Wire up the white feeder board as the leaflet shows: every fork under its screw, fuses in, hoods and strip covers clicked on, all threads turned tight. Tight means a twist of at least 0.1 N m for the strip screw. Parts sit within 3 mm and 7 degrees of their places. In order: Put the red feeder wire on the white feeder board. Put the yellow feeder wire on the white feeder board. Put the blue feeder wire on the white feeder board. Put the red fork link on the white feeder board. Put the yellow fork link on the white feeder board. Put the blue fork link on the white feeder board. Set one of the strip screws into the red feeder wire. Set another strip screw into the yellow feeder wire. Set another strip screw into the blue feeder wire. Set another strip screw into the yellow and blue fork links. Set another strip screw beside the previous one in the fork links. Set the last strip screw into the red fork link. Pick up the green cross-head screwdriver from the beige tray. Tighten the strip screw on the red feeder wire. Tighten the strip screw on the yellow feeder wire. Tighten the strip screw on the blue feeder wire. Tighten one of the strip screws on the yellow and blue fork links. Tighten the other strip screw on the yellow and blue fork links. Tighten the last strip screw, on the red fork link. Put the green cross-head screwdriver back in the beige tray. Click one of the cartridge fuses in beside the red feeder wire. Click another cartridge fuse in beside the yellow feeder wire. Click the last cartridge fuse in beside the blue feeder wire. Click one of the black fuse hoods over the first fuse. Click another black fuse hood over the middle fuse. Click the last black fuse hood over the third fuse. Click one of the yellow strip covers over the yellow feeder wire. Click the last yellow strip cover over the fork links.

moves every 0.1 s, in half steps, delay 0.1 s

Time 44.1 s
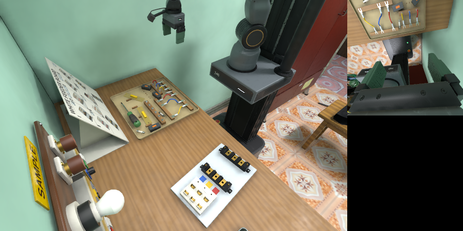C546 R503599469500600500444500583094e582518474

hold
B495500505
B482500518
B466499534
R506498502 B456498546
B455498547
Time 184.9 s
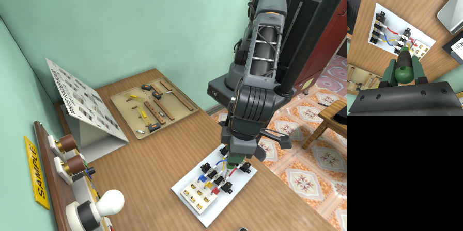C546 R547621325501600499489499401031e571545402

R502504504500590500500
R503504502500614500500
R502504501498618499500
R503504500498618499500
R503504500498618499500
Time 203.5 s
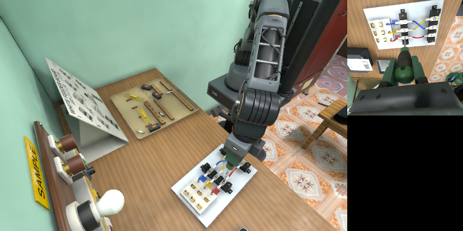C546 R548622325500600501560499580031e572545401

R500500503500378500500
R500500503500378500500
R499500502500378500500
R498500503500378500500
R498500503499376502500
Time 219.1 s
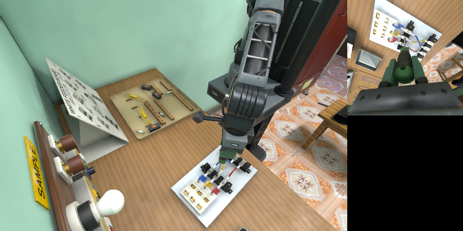C546 R543623331499600501531499595031e571543405

R497502498499618502500
R496502499497616500500
R496502499497616500500
R496502499500610500500
R498502499500570500500
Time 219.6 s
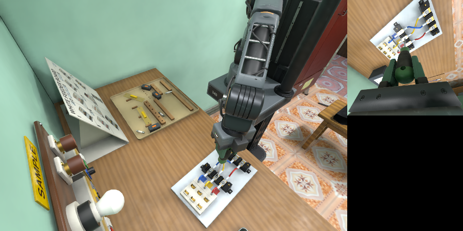C546 R542623330501600502598499519031e570544404

hold
R500502500499504502500
hold
hold
R500494500500474500500
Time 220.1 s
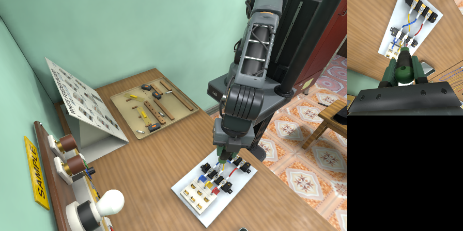C546 R542623330501600502599499487031e570544404

R500488500500444500500
R501486498500412500500
R503494500500390500500
R502498501500380500500
R503500502500378500500
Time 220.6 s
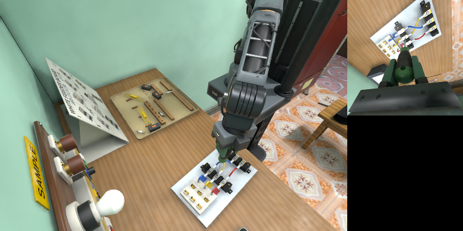C546 R542621330500600502590499544031e570543404

R503498502500378500500
R503500502500376500500
R500500503500378500500
R499500504500378500500
R499498504500378500500
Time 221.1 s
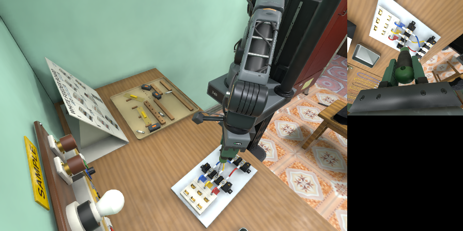C546 R543621331499600500500500600031e571542405

R499498502500378500500
R499500502500376500500
R498500503502378501500
R498500503502378501500
R498500503500376500500
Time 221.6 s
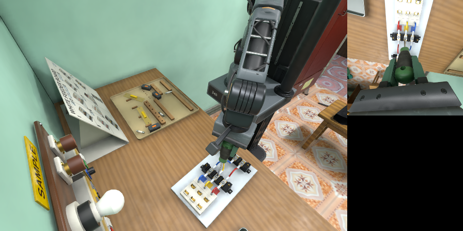C546 R543621331499600499410500544031e571542406

R497500500500378500500
R496498499500378500500
R496498499500378500500
R497500500500378500500
R498500499500378500500
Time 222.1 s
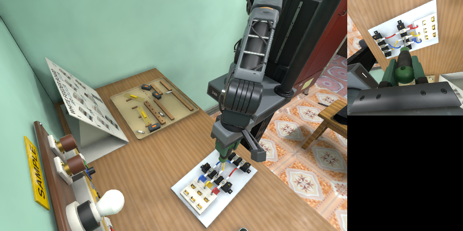C546 R542621331501600499422500438031e570542406

R498500496500386500500
R498506499499426502500
R500514500499480502500
R502510501500542500500
R502504501500590500500
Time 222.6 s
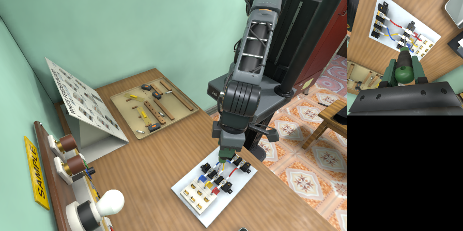C546 R542623331501600499485499401031e570543405

R502502504500612500500
R503502502500616500500
R502502501500618497500
R503502500500618497500
R503502500498618499500
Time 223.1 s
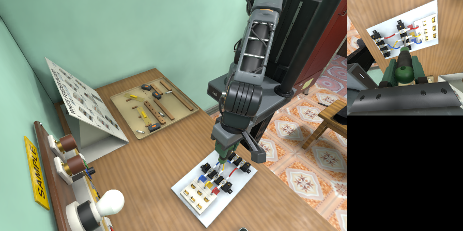C546 R542623331500600498411499454031e570542406

R504502498500616500500
R503502500498618499500
R501502498498618499500
R502502497498616499500
R501502496498616499500
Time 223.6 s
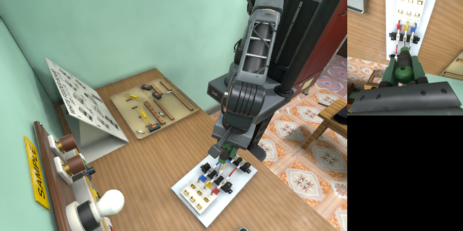C546 R543623331499600499418499557031e571542406

R501502496498616499500
R501502496498618499500
R501502496498618499500
R500502497497618500500
R498502496497616500500
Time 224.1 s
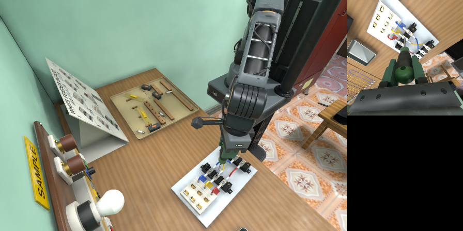C546 R543623331499600501510499599031e571543405

R497502498498618499500
R497502498498616499500
R497502498499618502500
R497502498499618502500
R496502499500610500500
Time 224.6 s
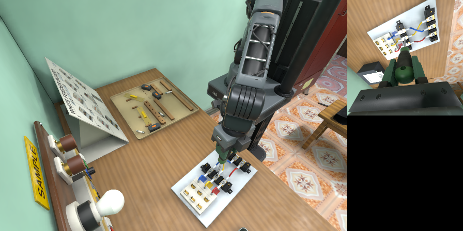C546 R542623330500600502592499539031e570544404

R497502500499570502500
R500502500499526502500
hold
hold
R498494499500474500500
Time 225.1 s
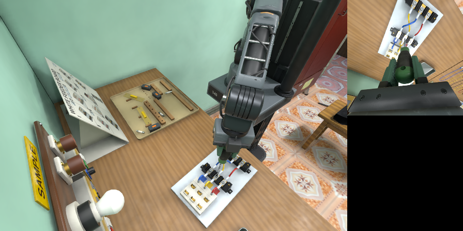C546 R542623330501600502599500487031e570544404

R500488500500444500500
R502488501500414500500
R502494501500390500500
R503498500500378500500
R503498500500378500500
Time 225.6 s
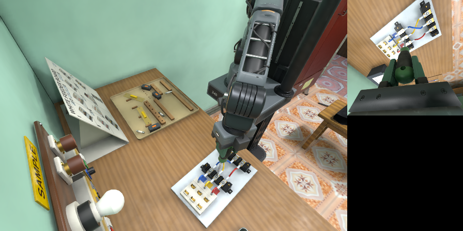C546 R542621330500600502590500544031e570543404

R503498502500378500500
R502500504500378500500
R502500504500378500500
R500500503500378500500
R498498503500378500500
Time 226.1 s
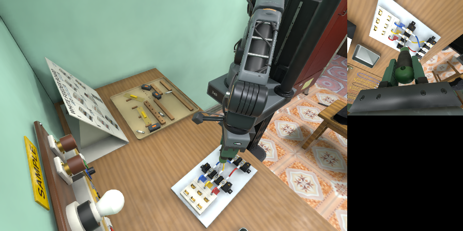C546 R543621331499600500500500600031e571542406

R498498503500376500500
R499498504502378501500
R498500503502378501500
R499500502500376500500
R497500500500378500500
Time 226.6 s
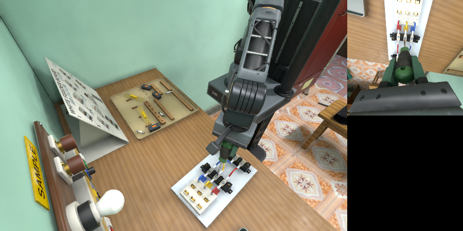C546 R543621331499600499410500543031e571542407

R497500500500378500500
R497500500502378501500
R497500500500376500500
R496500499500378500500
R496500499500378500500
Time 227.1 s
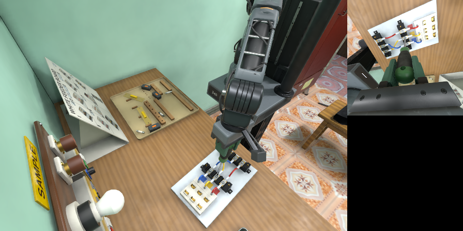C546 R542621331501600499422500438031e570542406

R497500498500386500500
R500506497500426500500
R500512500500480500500
R502510501500542500500
R502504504500590500500
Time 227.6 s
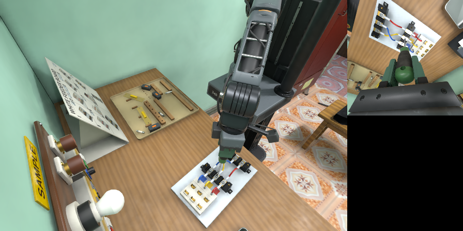C546 R541623331502600500485500401031e570543405

R503502502500612500500
R503502502500618500500
R502502501501616498500
R502502501500616497500
R503502500498618499500
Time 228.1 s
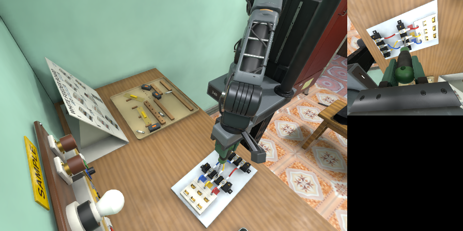C546 R542623331500600498411499454031e570542406

R506502499500618500500
R504502498501616498500
R502502497500616497500
R501502498498616499500
R502502497498618499500
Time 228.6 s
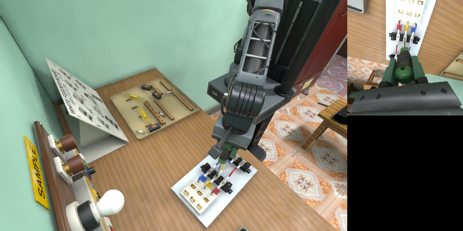C546 R543623331499600499417499556031e571542406

R501502496498618499500
R501502496498616499500
R500502497498618499500
R500502497498618499500
R498502496498618499500
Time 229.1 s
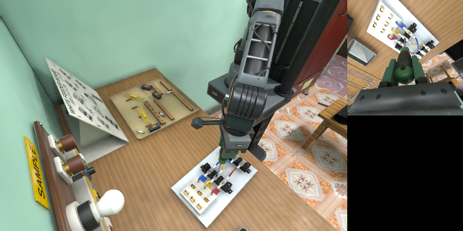C546 R543623331499600501510499600031e571543405

R498502496500618500500
R498502496499616502500
R498502499499618502500
R497502500497616500500
R496502499497608500500
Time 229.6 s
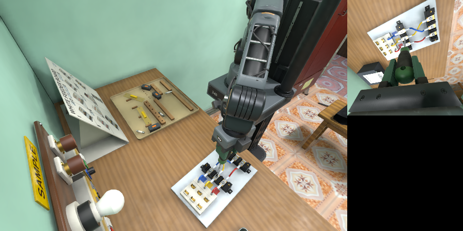C546 R543623330500600502592499539031e570544404

R497502500500570500500
R498502499500528500500
hold
hold
R500494500500474500500
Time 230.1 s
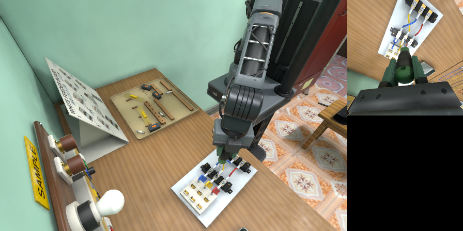C546 R542623330501600502599499487031e570544404

R500488500500444500500
R501488498500414500500
R503494500500392500500
R503498500500380500500
R503498502500376500500
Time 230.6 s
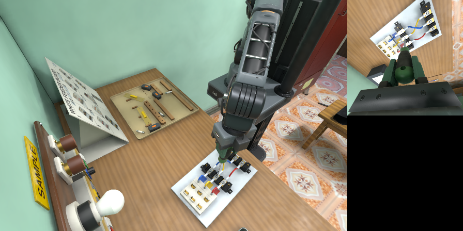C546 R542622330500600502590499543031e570543404

R502498504500378500500
R502500504500378500500
R500500503500378500500
R500500503500378500500
R500498503500376500500
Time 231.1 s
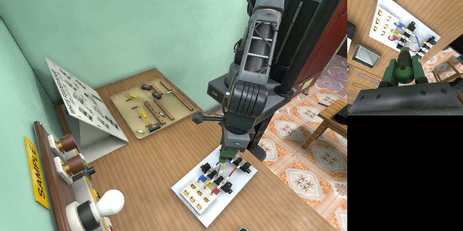C546 R543622331499600500500500600031e571542405

R500498503500376500500
R498500503500376500500
R498500503502378501500
R496500502502378501500
R497500500500376500500
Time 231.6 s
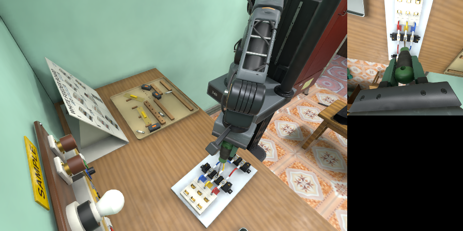C546 R543622331499600499410500544031e571542407

R497500500500376500500
R497500500500378500500
R497500500500378500500
R496500499500376500500
R497498498502378501500
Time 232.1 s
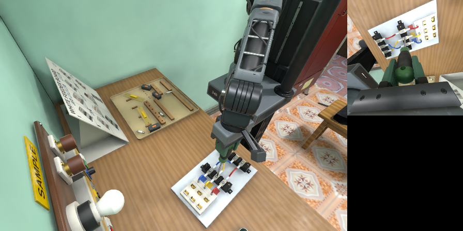C546 R542622331501600498422500438031e570542406

R498500499500386500500
R500506497500426500500
R500512500500480500500
R502510501499542502500
R502504504500590500500
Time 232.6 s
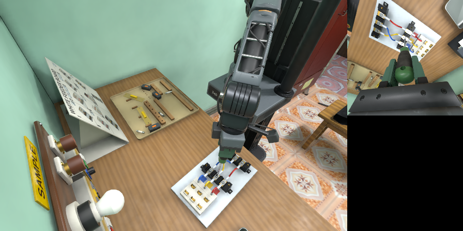C546 R542623331502600500485500401031e570543405

R500502503500612500500
R502502501501616498500
R503502502500618500500
R503502502500618500500
R503502500500618497500
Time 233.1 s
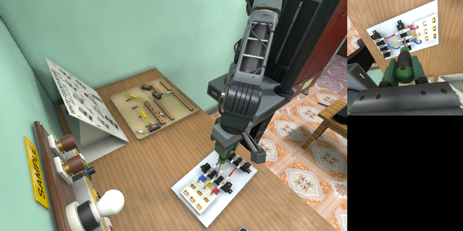C546 R542623331500600498411499454031e570542406

R503502500500618497500
R504502498500616500500
R504502498500618500500
R502502497500618497500
R500502497498618499500
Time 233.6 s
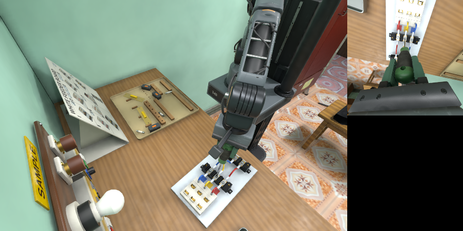C546 R543623331498600499417499556031e571542406

R502502497498616499500
R501502496498616499500
R501502496498618499500
R500502497498616499500
R500502497498618499500
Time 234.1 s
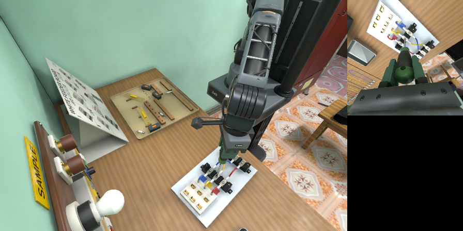C546 R543623331498600501510499600031e571543405

R498502496498618499500
R497502498498616499500
R497502498497616500500
R497502498499618502500
R497502498500610500500
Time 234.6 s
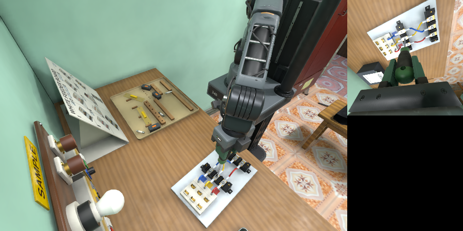C546 R542623330500600502592499539031e570544404

R497502500499570502500
R499502502499528502500
hold
R498502499
R498500499500494500500
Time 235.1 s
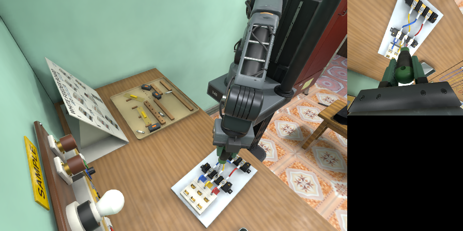C546 R542623330501600502599500487031e570544404

R500494500500474500500
R500488500500446500500
R503488500499414502500
R503494500500392500500
R502498501500380500500
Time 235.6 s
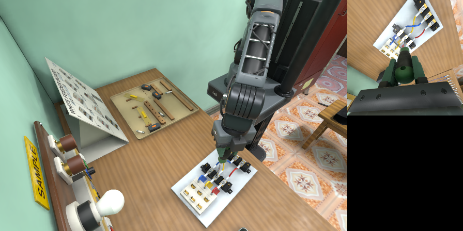C546 R542622330500600502597500524031e570543404

R502498501500378500500
R503498502500378500500
R503500502500376500500
R500500503501376498500
R500500503500378500500
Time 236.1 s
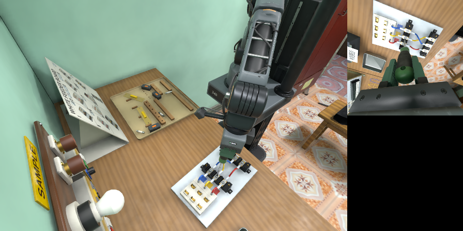C546 R543622330499600500522500598031e571543405

R500500503500378500500
R499498504500378500500
R498498503500376500500
R498500503500376500500
R498500503502376501500
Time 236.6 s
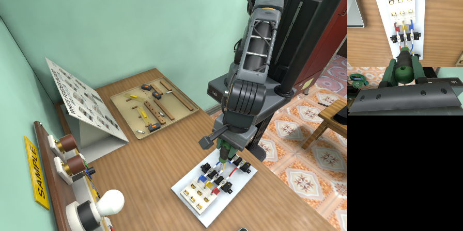C546 R543622331499600499422500563031e571542406

R496500502502378501500
R497500500500378500500
R497500500500378500500
R496498499500378500500
R497498498500378500500
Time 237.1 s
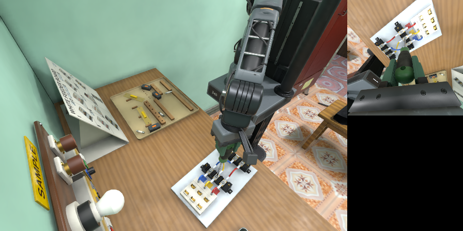C546 R542622331501600499410500457031e570542406

R497500498500378500500
R498500499500384500500
R498506499500426500500
R500514500500480500500
R502512501500538500500
